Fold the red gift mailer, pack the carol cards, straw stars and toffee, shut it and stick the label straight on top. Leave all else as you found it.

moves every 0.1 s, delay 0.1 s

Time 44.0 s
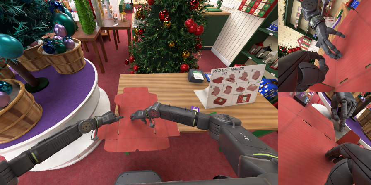C549 R498668330497600502403497525081t513491603i518589604m503590605r490590602l476587586e582599290 L461659327520587545413537468000t527435580i524408602m504467554r491468549l481468546e390602247 E497549

L518516445504504499500
L517514444503504500500
L516513443503503500500
L514513443503503501500
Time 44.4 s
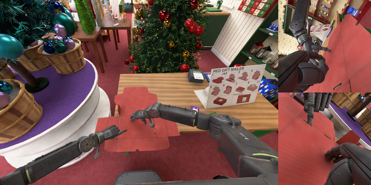C549 R498668330497600502403497525081t513491603i518589604m503590605r490590602l476587586e581599290 L467665308523585548412539474000t527435580i524408602m504467554r491468549l481468546e388602237 E497549

L513513442503503501500
L512513443502503501500
L511512446501503501500
L507508462
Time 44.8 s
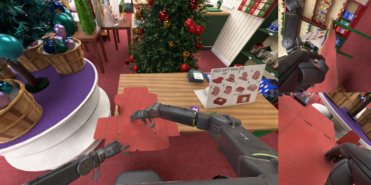C549 R498668330498600502403497525081t513491603i518589604m503590605r490590602l476587586e581599290 L472670285524583551410539479000t527435580i524408602m504467554r491468549l481468546e389603223 E497549

Rm498503501
hold
L500501501
L500501501
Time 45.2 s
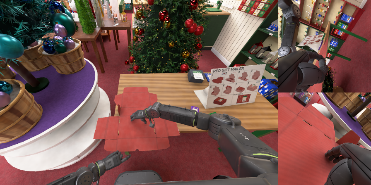C549 R498668330497600502403497525081t512491603i518589604m503590605r490590602l476587586e581599290 L474671278524583551410538480000t527435580i524408602m504467554r491468549l481468546e389602220 E497549

Rt502503500
hold
Rt502503501
hold
Rm498502501
hold
hold
Rt502503500
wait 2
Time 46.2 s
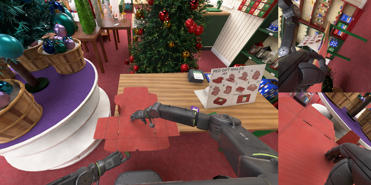C549 R498668330497600502403497525081t513491603i518589604m503590605r490590602l476587586e582599290 L474671278524583550410538480000t527435580i524408602m504467554r491468549l481468546e389602220 E497549

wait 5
Rm499502500
Rt503502501
hold
hold
Rm498502501
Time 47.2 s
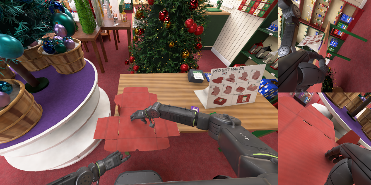C549 R498669330498600502403497525081t513490602i518589604m504590605r490590602l476587586e581599290 L474671278524583550410538480000t527435580i524408602m504467554r491468549l481468546e389602220 E497549

hold
L500503503502499501500
Rt502503500 L500511508507495503500
L501518512512491506500
L501522513515488508500
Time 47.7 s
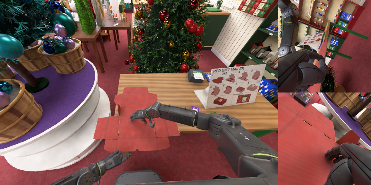C549 R499669330498600502403497525081t513490602i518589604m504590605r490590602l476587586e582599290 L474674280520580557410537479000t527435580i524408602m504467554r491468549l481468546e393605217 E497549

L501518513515488509500
L500508512513490508500
L499495511510492506500
L499481509508496503500
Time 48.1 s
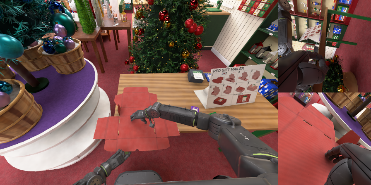C549 R498669330498600502403497525081t513491602i518589604m503591605r490590602l476587586e581599290 L473677284505571570409533474000t527435580i524408602m504467553r491468549l481468546e403611209 E497549

Rm498500502 L498471509506498501500
Rm499499502 L497467513504500499500i499499500m500499501
L496468518503501498500
Rm500498501 L495471525
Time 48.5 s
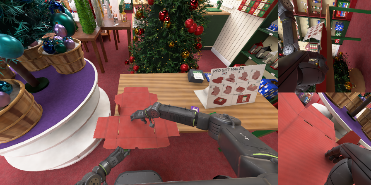C549 R498668330498600502403497526081t513491602i518589604m502592605r490590602l476587586e581599290 L473667288504567574409534475000t527435580i527409603m504466554r491468549l481468546e405610203 E497549

Rm501497501 L495477530i497497499
L495484535
Rm502496501 L494491538i494498499
L492498539500498501500e522519512
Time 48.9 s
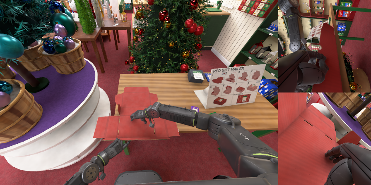C549 R498669330498600502403497526081t513491602i518589604m501593605r490590602l476587586e581599290 L471661296506566575409535477000t527435580i528406601m504466554r491468549l481468546e408612202 E497549

Rm503495502 L489503537498497502500i494502501e524518510
Rm503494502 L489506530497496503500i494505502e524516507
L489507522i493506503e518512507
Rm502493502 L493506513i494507503e513507503
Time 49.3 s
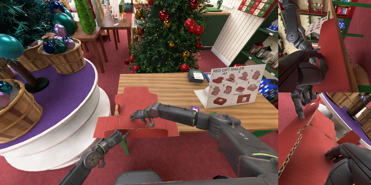C549 R498668330498600502403498526081t514491602i518589604m502592605r490590602l476587586e581599290 L468662307503568574409532475000t527435580i525402599m504466554r491468549l481468546e413617206 E497549

Rm503493502 L496504507499498501500i495508504e508504501
Rm503492502 Li497509504e505502500
Li498508503
Rm503491502 Li498508503
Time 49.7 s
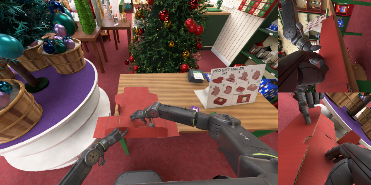C549 R498668330498600502403498526081t514491602i518589604m503592605r490590602l476587586e581599290 L467663309501568573409531473000t527435580i522404601m504466554r491468549l481468546e416618207 E497549

Li498508503
Rt501502500m503490502 Li499509503
L498501502i499510503
Rm503490502 L488498499495500499500
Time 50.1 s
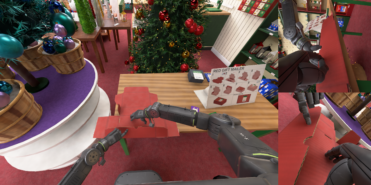C549 R498668330498600502404497526081t514490602i518589604m503592605r490590602l476587586e581599290 L467663309501568573409531473000t527435580i522406601m504466554r491468549l481468546e416619207 E497549

Rt500503501m503489502 L473494495490500499500i500509503
L460492490484500499500e479487494
R502509497t500504501 L455492488481500499500i501506502e475484495
Rm503489503 L454493486480499500500i501504501e474483497
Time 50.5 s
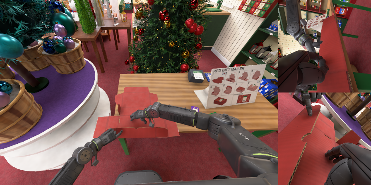C549 R498668330498600502404497526081t514490602i518589604m503591605r490590602l476587586e581599290 L458661306503576564409529470000t527435580i523412603m504466554r491468549l481468546e412616206 E497549

Rm503488503 L455494486479499502500e474482499
Rt500504501 L462496490480497503500e479486504
L471497497480496502500i499501500e486493511
Rm503487502 L487497509484495501500i499499500
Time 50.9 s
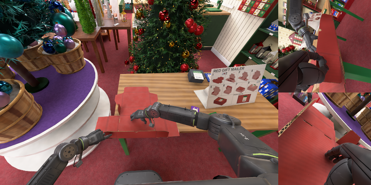C549 R498668330497600502404497526081t514490602i518589604m503591605r490590602l476587586e582599290 L443659301500591542409518462000t527435580i524414604m504466554r491468549l481468546e402609206 E497549

L502497519487495499500i499497500
Rm503487502 L516497524490496498500i499496500
Rm503487502 L526497523491497498500i499497499
L532497518491499499500i498492498
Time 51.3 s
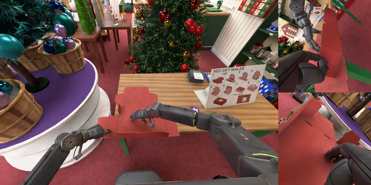C549 R498668331497600502404497526081t514490602i518589604m503591605r490590602l476587586e582599290 L445659306500595531411514456000t527435580i524421606m504466554r491468549l481468546e403613213 E497549

Rt500503500m504486503 L537498512491501501500i499485496
L539499503492502502500i500478496
L538500496494504504500i500476495
Rm504494502 L531499488495504505500t500499499i500477495
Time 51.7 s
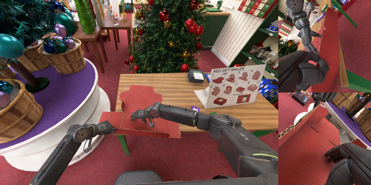C549 R499668331497600503404496527081t512491602i518589604m503583605r490590602l476587586e582599289 L456658308499598521410509456000t527435580i523426606m504466554r491468549l481468546e408618222 E497549

Rm504497502 L522499484495505506500i499478494e510507502
Rm504498502 L515499481496504506500i498485494
Rm503499502 L511499479497504506500i499489494
Rt502501501m503501502 L508499483498502505500
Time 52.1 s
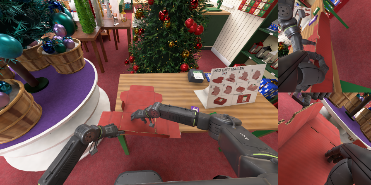C549 R498668330497600502404496526081t512492602i518589604m504583606r490590602l476587586e582599289 L463658302493598516408500461000t527434579i523401600m504466554r491468549l481468546e411620223 E497549

Rm503502502 L504500490i500496497
Rm503503502 Li501507503
Rm503504501 Li502509504
Rm503506501 L497498507503499499500
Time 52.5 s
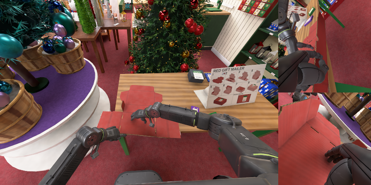C549 R498668331497600502404496526081t512493603i518589604m504583606r490590602l476587586e582599289 L464657299490598515407496463000t527434579i523401598m504466554r491468549l481468546e412620221 E497549

Rm503507501 L492496516508498498500i500505503
Rt503500500m503508501 L488494524512497497500
Rm502509500 L485493528514496497500
Rm502510500 L481488526515496497500
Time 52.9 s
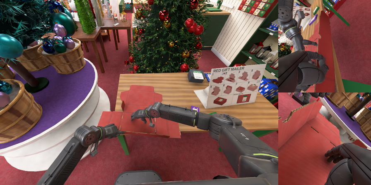C549 R499668331497600502404496526081t512494603i518589604m504584606r490590602l476587586e582599289 L461656306492596525408503460000t527434579i526408602m504466554r491468549l481468546e410619222 E497549

Rm502511499 L477483523516496497500i498501500
Rm502512499 L469482515515497498500e485488486
Rt504499500m502512499 L461487506513497500500i497499499
L458501493511498502500i498499500
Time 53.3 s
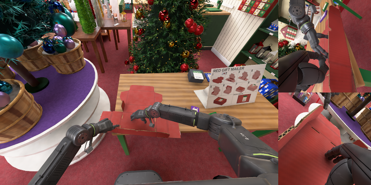C549 R498668330498600502403498526081t511492602i518589604m505594605r490590602l476587586e581599290 L452650312494591541410513458000t527434579i524409602m504466554r491468549l481468546e406616218 E497549

Rm500502499 L461516481509499503500i500499500
Rm499501500 L469529472507500503500
Rm499500500 L477536466505501502500
Rm499499500 L484538461e488477473
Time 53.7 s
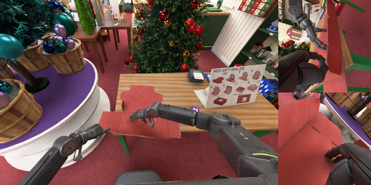C549 R499668330499600501403498526081t511492602i518589604m505595604r490590602l476587586e581599290 L440657304491586550410514459000t527434579i524407602m504466554r491468549l481468546e398607207 E497549

Rm499498501 L488537459503501501500
Rm499497501 L491528467
Rm498496501 L495517480
Rm498495502
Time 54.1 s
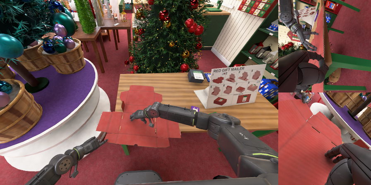C549 R498668330499600501403499525081t511492602i518589604m505594604r490590602l476587586e581599290 L437667293491585553410515460000t527434579i522405601m504466554r491468549l481468546e394600202 E497549

Rm498494502 Li503503501
Rm497493502 Li503504501
Rm497492502 Li503504501
L500500500500500501500i502505501
